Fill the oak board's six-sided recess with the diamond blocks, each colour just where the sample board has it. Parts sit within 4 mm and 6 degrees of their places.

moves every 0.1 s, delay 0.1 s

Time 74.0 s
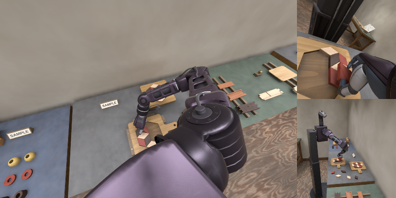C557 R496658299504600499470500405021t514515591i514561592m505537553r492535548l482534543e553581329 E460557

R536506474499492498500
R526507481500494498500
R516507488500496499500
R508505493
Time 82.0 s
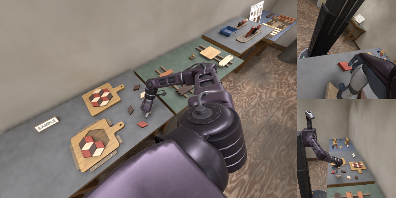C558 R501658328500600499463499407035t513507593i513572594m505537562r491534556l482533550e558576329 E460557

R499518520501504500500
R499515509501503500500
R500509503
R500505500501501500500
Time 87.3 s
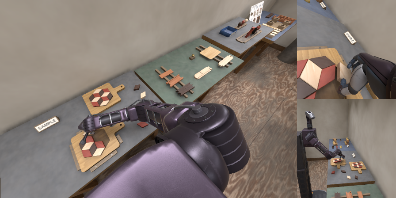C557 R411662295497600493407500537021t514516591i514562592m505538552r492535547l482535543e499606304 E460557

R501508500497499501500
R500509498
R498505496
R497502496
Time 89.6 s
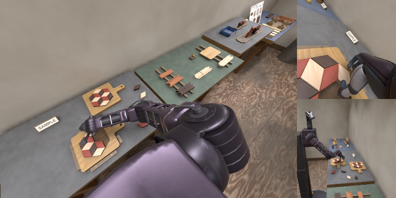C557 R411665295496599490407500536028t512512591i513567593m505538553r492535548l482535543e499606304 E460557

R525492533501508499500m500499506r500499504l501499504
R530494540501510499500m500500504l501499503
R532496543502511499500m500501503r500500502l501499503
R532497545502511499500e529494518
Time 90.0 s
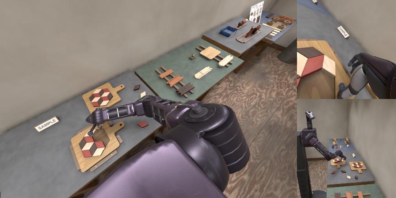C557 R419661307496600491411500546034t512507593i513572594m505536560r492534552l482533548e508606310 E460557

R532497545502512499500r500500502e528492517
R531498544501512499500m500500501l500500501
R532499544501511499500r500500502
R532500545501511499500
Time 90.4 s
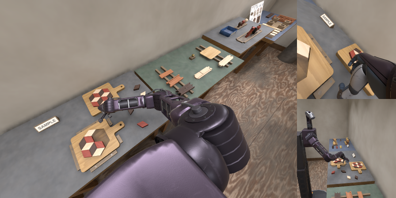C557 R432660326496600494420500560035t512507593i513572594m505537562r492534554l482532549e519603317 E460557

R532500545502512499500
R532500545502512499500
R532500544501512499500e518490509
R532501544501511499500e515489509
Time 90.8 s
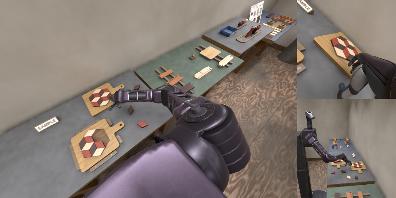C557 R445660345496600497430500572035t512507593i513572594m505537562r492534555l482532550e528600320 E460557

R532501544501511499500e512490508
R532502545502512498500e509491506
R531502544501512498500
R531502544501511498500
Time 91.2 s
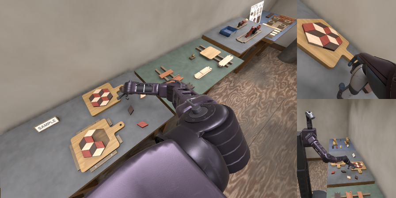C558 R458661364498600498443500582035t512507593i513572594m505537562r492534555l482532550e533596324 E460557

R531503543501511499500
R529505540501511499500
R525505534501510499500
R517505524501507499500
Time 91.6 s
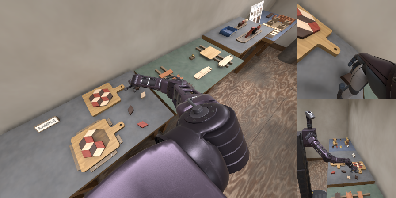C558 R471663382499600499457501590035t512507593i513572594m505537562r492534555l482532550e533594325 E460557

R511505514501505499500
R505503506
R502502502
hold
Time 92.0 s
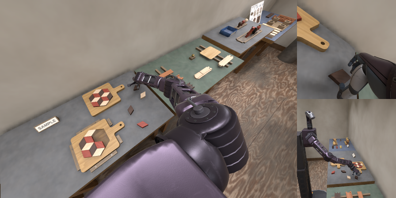C558 R476665389500600500464500593035t512507593i513572594m505537562r492534555l482532550e530593326 E460557

R500500499
hold
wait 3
R499498498
hold
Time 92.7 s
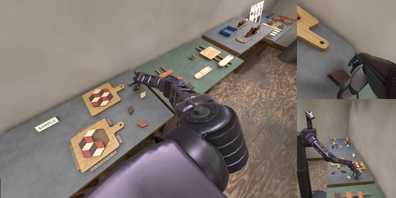C558 R476666390500600500464500593035t512507593i513572594m505537562r492534555l482532550e529594326 E460557

hold
hold
R499508498500503500500t501506497i500495497
R499516497500505500500
R498515497t501505498
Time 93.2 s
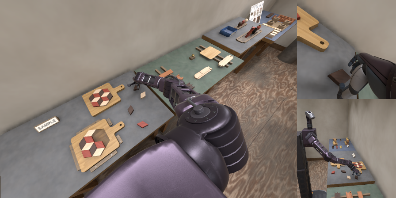C558 R476666390500600500465500594033t512508592i513571593m505537562r492534555l482532550e528594325 E460557

R499507498t501505500i501495500
R500502499501501500500i501495500
Ri500495500
Rt500502500i500495500
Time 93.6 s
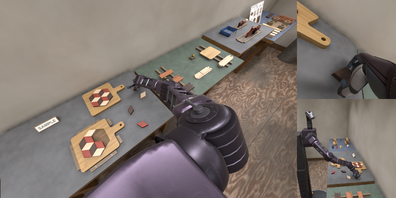C558 R476671389500600500468500595023t514515591i514564591m505537562r492534555l482532550e525596324 E460557

Rt500500499i500499500
Ri500498499
R500499499t500503499i501496498m500500498r500500498l500501498
Ri501495498m500500497l501500498
R500498499t500506499i501493498r500500498l501500498
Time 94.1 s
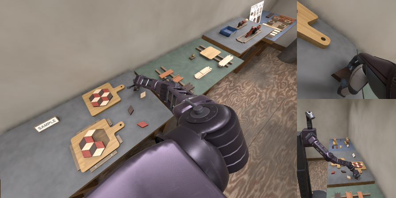C558 R476671389500600500469500595021t514515591i514562591m505537561r492534554l482533549e525596324 E460557

R499494497t500507498i501492498m500500497r500500498l501500498
R497489494500499500500m500500497r500500498l500500498
R492483485500498500500r500500498l500500498
R487481475500495501500m500500497r500500498l500500498
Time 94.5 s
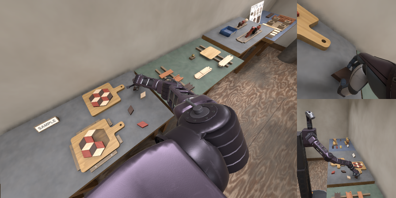C558 R475668388500600500468500595021t514516591i514562592m505537558r492534552l483533547e527596324 E460557

R480481463500492501500e520498501
R475484455499489501500m500500498r500500498l500501498e515499500
R471488450499487501500m500500498r500500498e509502498
R471491450499487501500e504505497
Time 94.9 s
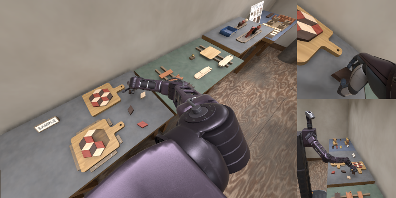C558 R466661373499600500457500590021t514516591i514562592m505537555r492534550l482533544e535595324 E460557

R471493449499487500500e499506496
R471494449499487500500m500501499r499501499l500501499e495507495
R471495450499487501500e492507494
R471496449499487501500e489508494
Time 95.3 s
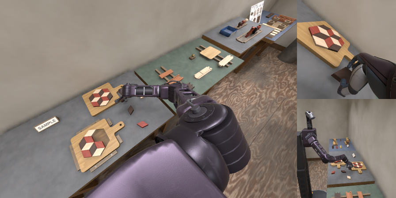C558 R455658353499600499441500581021t514516591i514562592m505537553r492535548l482534543e535597323 E460557

R470497449499487501500
R471498449499487501500r500501499
R471499449499487501500
R471500449499487501500
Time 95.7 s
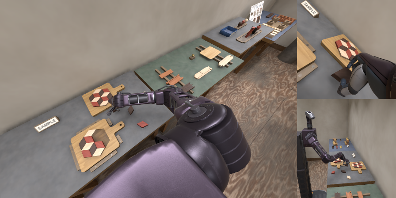C557 R443657332497600498427500569022t514516591i514562592m505538553r491535548l482535543e530601320 E460557

R470501450499487501500e476508490
R470501449499487500500e474507489
R470502449499487500500e472507487
R471503450499487501500e473507485
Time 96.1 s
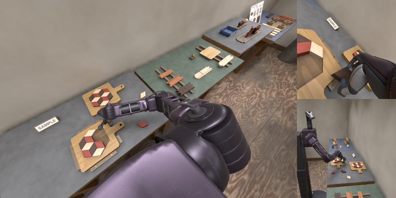C557 R432658312497600496416500554022t514516591i514562592m505538553r491536547l482535543e520605315 E460557

R474504455499488501500
R478505461499490501500
R484506472499493500500
R489505481499495500500
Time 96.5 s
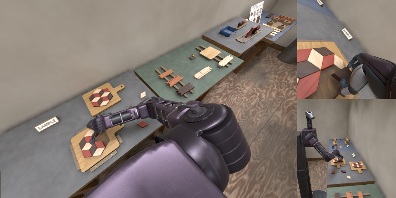C557 R422660295497600494409500541022t514516591i514562592m505538553r491536547l482535543e510608309 E460557

R494504490500497500500
R498503496
hold
R500500499
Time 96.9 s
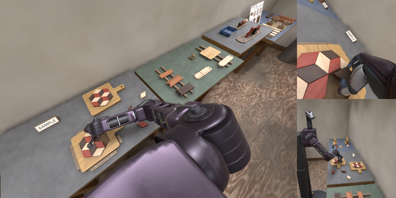C557 R420661291498600494407500537022t514516591i514562592m505538553r491536547l482535543e507609306 E460557

hold
hold
R499505499503501499500
R499509498505502498500
R497509496504501498500
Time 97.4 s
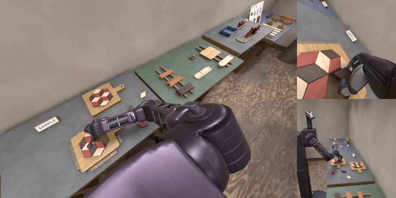C557 R420663291498600496408500538022t514516591i514562592m505538553r491536547l482535543e507609305 E460557

R495505496
R495502497
R497501498
R499503499
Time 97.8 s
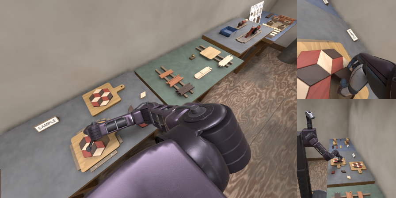C557 R419665290500600498408500539022t514516591i514562592m505538553r491536547l482535543e504610303 E460557

R500506499
R500506499
R499504499
R499502499
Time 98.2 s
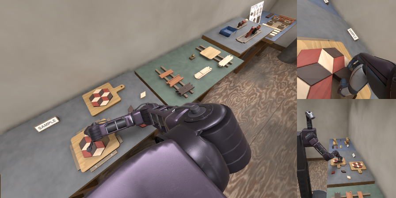C557 R419667290500600498408500539022t514516591i514562592m505538553r491536547l482535543e504610302 E460557

hold
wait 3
Rt500503500i500496499
Rt501500500i500499500
R500501499t500498500i500502500
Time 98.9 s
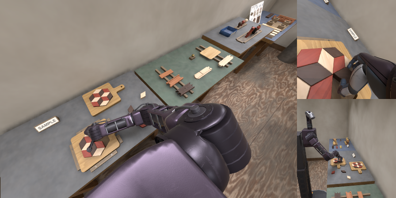C557 R418667290499600498408500539022t514516591i514562592m505538553r491536547l482535543e504610302 E460557

Rt499496500i499505500
Rt499492501i499510502m500499502r500500501l500500501
Rt499493502i499509502m500500505r500499504l501498502
Ri499508502m500500505r500499503l500498504
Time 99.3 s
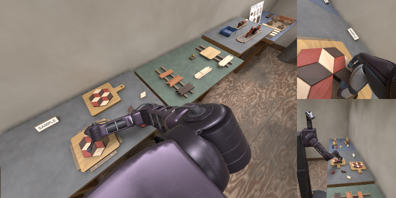C557 R418667290499600498408500538030t513510592i513567592m505537554r491536548l482535543e504610302 E460557

Rm500500505r500499505l500499503
Ri500505501m500500504r500499504l500500502
R499501500m500499504r500499504l500500501
R499498500r500500502l500500501
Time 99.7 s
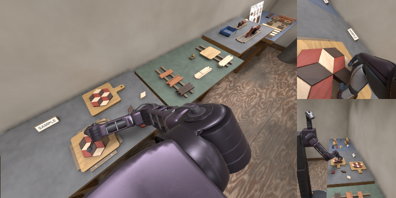C557 R418667290499600499408500538035t513507593i513572593m505537560r492534553l482533547e504610302 E460557

R500493500r500500502l500500501
R503489503i500500501r500500501l501500501
R508487508500501500500i500497500l501500501
R516489516500503500500l500500501e515495516
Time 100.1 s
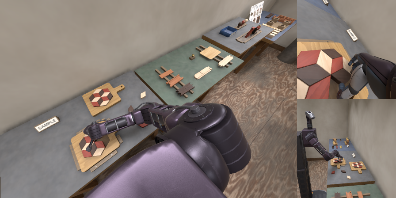C557 R419664291499600499408500539036t513507593i513574594m505536562r492534555l482533548e505610303 E460557

R524491526500505500500i500498499l500500502
R532494534501507500500
R536496538500508500500
R538497540500509499500
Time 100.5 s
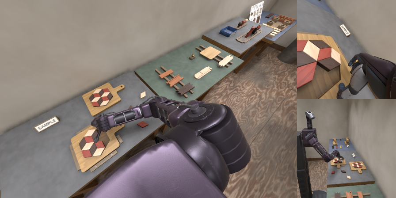C557 R430661302499600499411500546035t513507593i513572594m505536562r492534556l482533550e514608310 E460557

R539497541500510499500e537489518
R539499542501510499500e537487516
R538499541501510500500e535487513
R538500541500509500500
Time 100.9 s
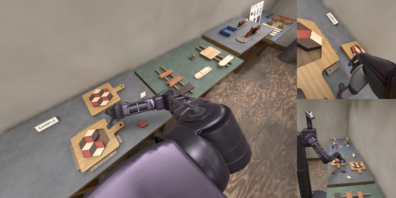C557 R445660320499600499418500557035t513507593i513572594m505536562r492534556l482533550e529604317 E460557

R538501541500509500500
R538501541500509499500
R539502541500510499500
R538502541501510500500
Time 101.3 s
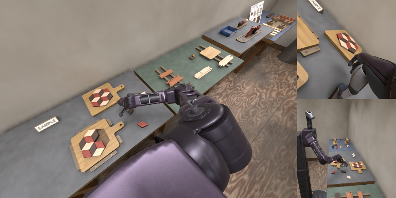C557 R461660337500600499426500567035t513507593i513572594m505536562r492534556l482533550e542599321 E460557

R538503541501510500500e523484505
R538503541501510500500
R538504541500509499500
R536506538500509499500
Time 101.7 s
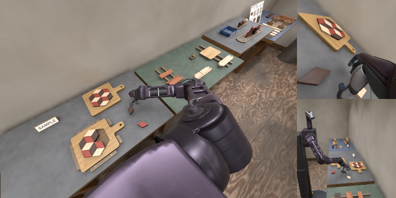C557 R476661354499600500436500577035t513507593i513572594m505536562r492534556l482533550e551593323 E460557

R532506534500508500500
R525506526501506500500
R517506518501504500500
R509506510
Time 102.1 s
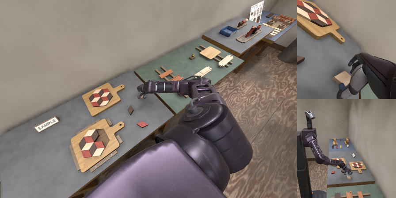C558 R488664367500600500444500583035t513507593i513572594m505536562r492534556l482533550e556589323 E460557

R503504504500501500500
hold
R499500499
hold
hold
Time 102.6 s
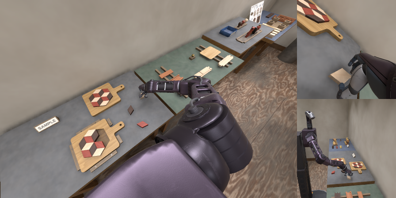C558 R490666369500600500445500584035t513507593i513572594m505536562r492534556l482533550e556590323 E460557

R499508499t500506498i500495498
R499516499
R499515499500499499500i500495498
R499507499t501503499i501496500
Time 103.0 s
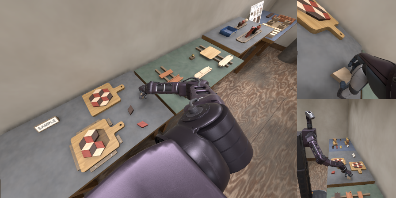C558 R490670369500600500445500584028t513512591i513567592m505536562r492534556l482533550e554591322 E460557

R499502499t501505499i501495500
Ri501495500
Ri500495500
Rt500498500i500499500
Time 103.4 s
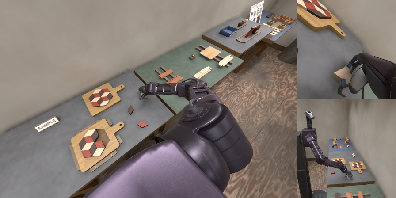C558 R489671369501600500445501583021t513516590i514563592m505536562r492534556l482533550e553592322 E460557

Rt499500500i500497499m500500499r500500499l500500499
Rt500502499i501496498m500500498r500500498l500500498
Ri501495499m500500497r500500497
Rt501504499m500500497l501500498
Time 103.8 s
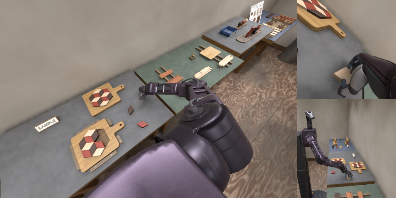C558 R489671369501600500445501583021t513515590i514561591m505536561r492534554l482533549e553592322 E460557

R499496498t500505499i500494499m500500497r500500498l501501498
R498492497500499500500t500506499i501493498m500500497r500500498
R494487492500495501500t500507498i501492497r500500498l500500498
R490484486500489501500i501491497m500500497r500500498l500500498
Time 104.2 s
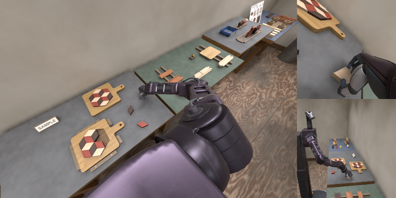C558 R489669369500600500444500583021t514515591i514561592m505536557r492534552l482534547e554592322 E460557

R484483478500481500500
R479484473500474500500m500500498r500500498l500501498e502482511
R477487469499470500500
R477489468499469501500m500501498r500501498
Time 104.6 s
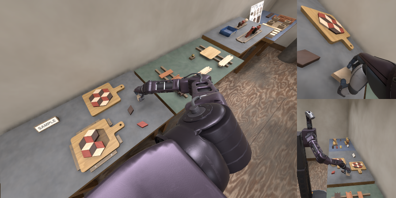C557 R482663360500600500422500563021t514515591i514561592m505536555r492534549l482534544e555587325 E460557

R476492468499469501500
R476493467499469501500
R475494467499469500500
R475495467499469500500
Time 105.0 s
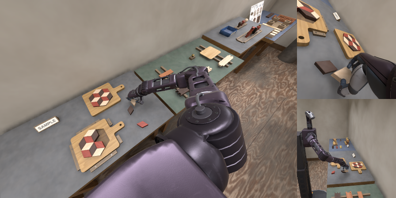C558 R473660347500600499403500525021t514515591i514561592m505537553r492534548l482534544e552581330 E460557

R475496467499469500500
R476496467499470500500
R475496467499469500500
R475497467499469500500
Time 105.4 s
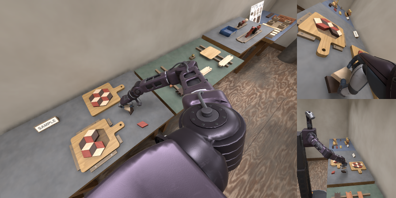C558 R464658334501600497402500482021t514515591i514561592m505537553r492534548l482534544e542578333 E460557

R475498466499469500500
R476499466499469499500
R476499467500470499500
R476499467500470500500
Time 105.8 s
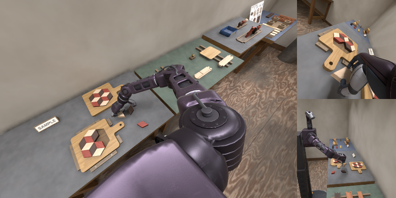C558 R454658321503600496418500442021t514515591i514561592m505537553r492534548l482534544e530582333 E460557

R475500467500469500500
R475501467499469499500e454506488
R475501466499469499500e451504485
R476501466500470499500e451503482
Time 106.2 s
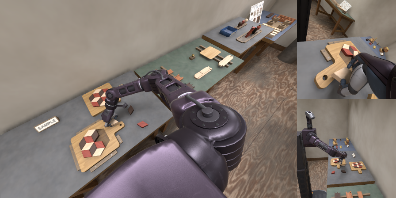C558 R444658308505600497450500413021t514515591i514561592m505537553r492534548l482534544e513585329 E460557

R476502466500470499500e450503476
R477503467500470499500
R479504471501473500500
R482505475501477500500
